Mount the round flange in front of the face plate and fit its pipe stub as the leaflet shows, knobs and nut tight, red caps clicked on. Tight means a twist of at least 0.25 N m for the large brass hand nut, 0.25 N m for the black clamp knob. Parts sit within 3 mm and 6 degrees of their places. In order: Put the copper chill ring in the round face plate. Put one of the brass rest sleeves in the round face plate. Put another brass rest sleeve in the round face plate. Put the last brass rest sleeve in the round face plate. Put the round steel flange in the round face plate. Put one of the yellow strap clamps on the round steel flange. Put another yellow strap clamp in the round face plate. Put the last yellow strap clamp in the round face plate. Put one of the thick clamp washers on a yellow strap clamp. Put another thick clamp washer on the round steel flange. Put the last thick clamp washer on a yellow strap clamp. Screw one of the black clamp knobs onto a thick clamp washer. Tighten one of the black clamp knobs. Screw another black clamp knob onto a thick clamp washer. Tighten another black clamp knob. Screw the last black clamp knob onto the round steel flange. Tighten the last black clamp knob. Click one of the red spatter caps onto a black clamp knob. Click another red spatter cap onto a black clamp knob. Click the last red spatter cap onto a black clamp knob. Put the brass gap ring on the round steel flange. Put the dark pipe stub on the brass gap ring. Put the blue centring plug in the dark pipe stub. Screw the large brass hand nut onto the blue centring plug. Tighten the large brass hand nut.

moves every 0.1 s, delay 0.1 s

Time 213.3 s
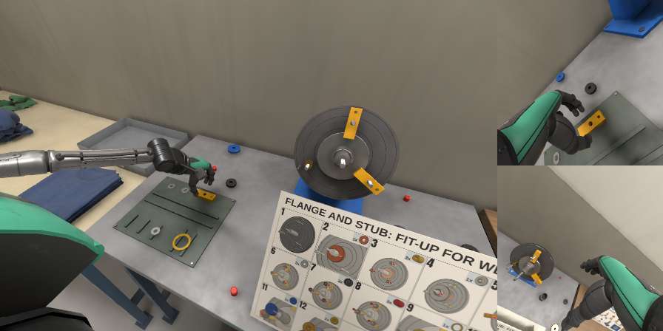C540 R584493317500600500543500591096t515488623i521606624m504606625r487607622l472604602e606498236 L461627373497600501454499411044t515483624i524423625m507424625r490460566l479461559e394544298 E526539

L499506500500495497500
L500504500
L500502500500499500500
L500501500500499500500
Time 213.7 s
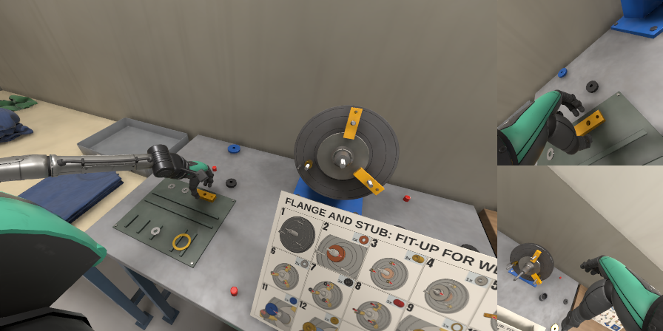C540 R584493317500600500543500591096t515488623i521606624m504606625r487607622l472604602e606498236 L460629373499600501458500409044t515483624i524423625m507424625r490460566l479461559e394545298 E526539

hold
hold
hold
L502505501t500495500i500505500m500505500
L504511503
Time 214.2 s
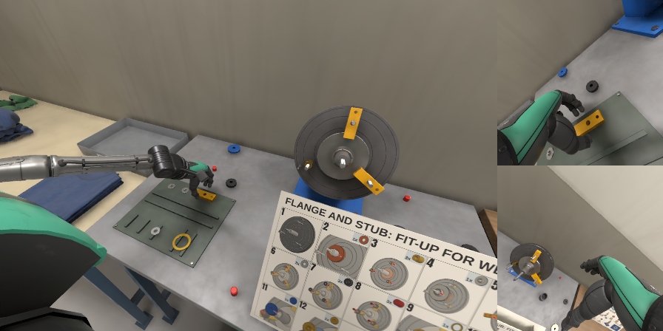C540 R584493317500600500543500591096t515488623i521606624m504606625r487607622l472604602e606498237 L461630373499600501459501409042t515482624i524425625m507425625r490460566l479461559e394546298 E526539

L503515502500500499500t500495500i500504500m500505500
L501515501t500496500i500504500m500505500e505504505
L500512500t500496500i500504500m500505500e504503504
L500505500t500496500i500504500m500505500e502501502
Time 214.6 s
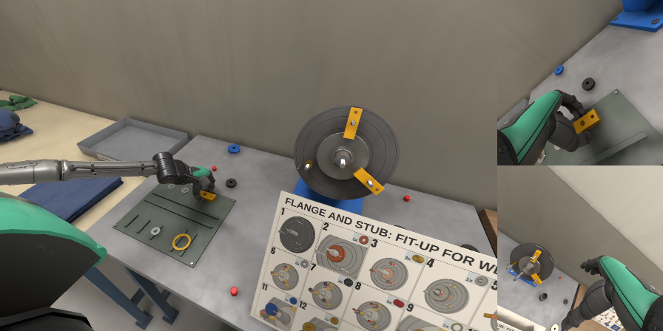C540 R584493317500600500543500591096t515488623i521606624m504606625r487607622l472604602e606498236 L462636374500600501459501409029t515476624i524431625m507432625r490460566l479461559e396548300 E526539

Lt500496500i500504500m500505500
L500501500t500496500i500504500m500502500
Lt500495500i500504500m500499500
Lt499500500i500505500
Lt500492498i499503499m500504499
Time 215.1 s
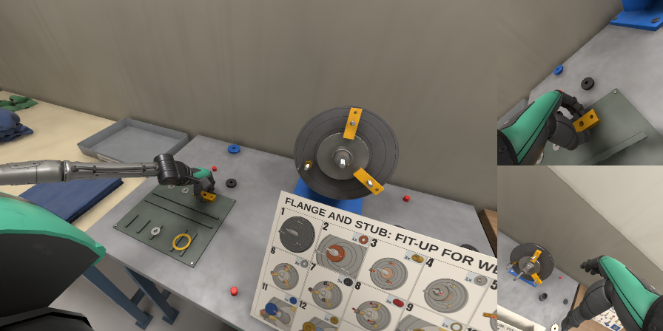C540 R584493317500600500543500591096t515488623i521606624m504606625r487607622l472604602e606498237 L462636374500600501459501409024t515474625i524435625m507435625r490460566l479461559e396548301 E526539

Lt502479493i498508497m499511496r500499498l500500498
L499500500t503467487i498513495m499515493r500500497
L500493500501501501500t504466486i498515494m499515493r500500497l501500497
L500485500502503502500i498516494m499516493r500500497
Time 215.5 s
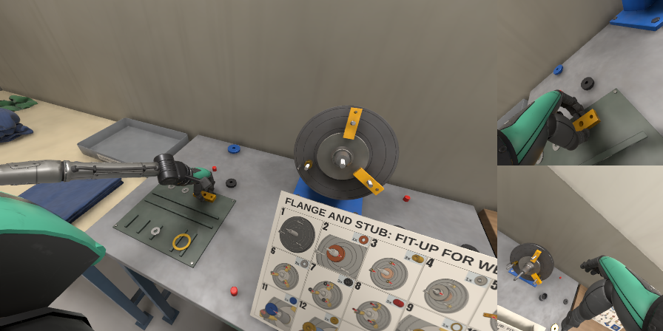C540 R584493317500600500543500590096t515488623i521606624m504606625r487607622l472604602e606498237 L462636374500600501459501409021t515472624i524436625m506436625r490460564l479461558e396548301 E526539

L501481500504508504500r500500497l501500498
L502483500505513507500r500500497l500500498
L503486500506516508500r500500497l500500498
L502488501507516508500
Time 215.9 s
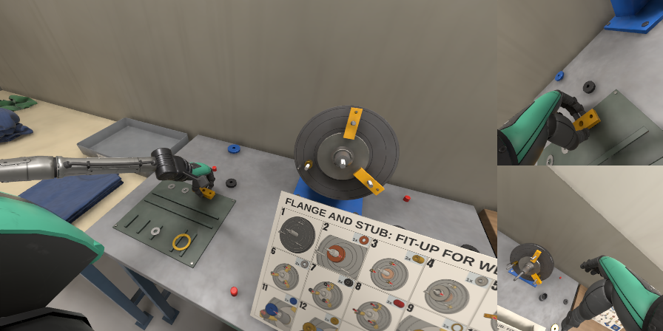C540 R584493317500600500543500591096t515488623i521606624m504606625r487607622l472604602e606498236 L462630374493599507447502415020t515471624i524436625m506436625r491460560l479460555e395545299 E526539

L501491502507516508500t503468487r499499498l500499498
L502493503507517509500
L502495503507517509500
L502496502506516508500r500499499l500499499
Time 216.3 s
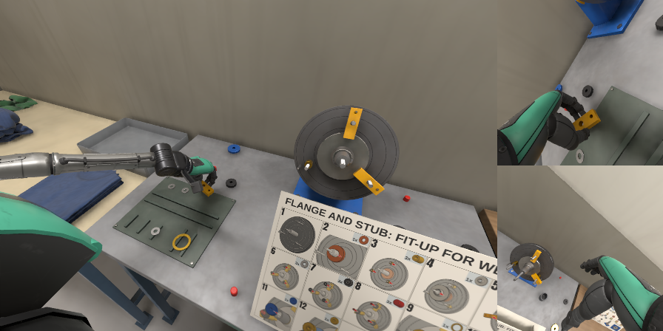C540 R584493317500600500543500591096t515488623i521606624m504606625r487607622l472604602e606498236 L462626376484597520428502431020t515471624i524436625m506436625r490459558l479459553e394544299 E526539

L502496503506516508500
L502497503507517508500
L502498503507517508500r500499499l500499499
L502498503507516509500
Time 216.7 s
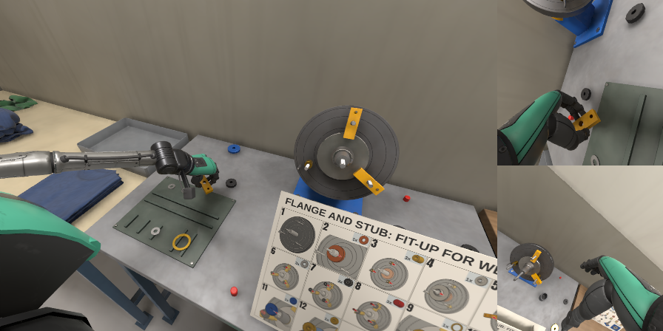C540 R584493317500600500543500591096t515488623i521606624m504606625r487607622l472604602e606498236 L463625377479592534413498450020t515471624i524436625m506436625r490459557l478459552e395544299 E526539

L504497502507516509500
L506496501507516508500
L509495499507516508500
L511495497507517509500
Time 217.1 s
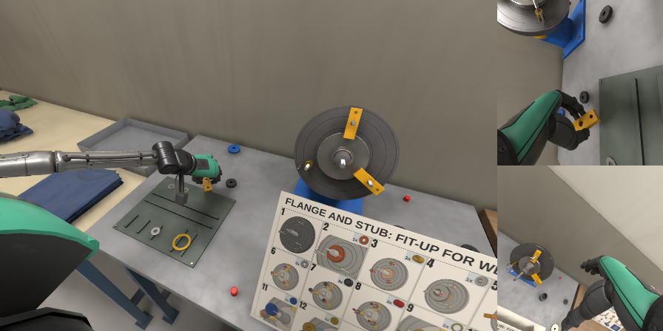C540 R584493317500600500543500591096t515488623i521606624m504606625r487607622l472604602e606498236 L464624379477586546406492468020t515471624i524436625m506436625r490458556l478458551e395545300 E526539

L513493494507517509500
L515492493506516509500
L517491492506516508500
L519490491507516508500
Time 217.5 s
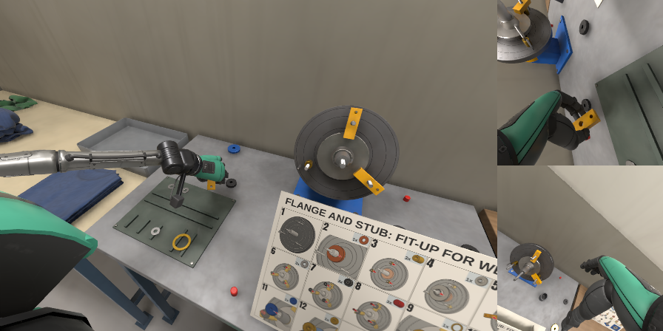C540 R584493317500600500543500591096t515488623i521606624m504606625r487607622l472604602e606498236 L470621377479576561402479493020t515471624i524436625m506436625r490458556l478458551e396545301 E526539

L521489489507516509500
L523487488507517509500
L525486487506517509500e505496507
L527486486506516509500
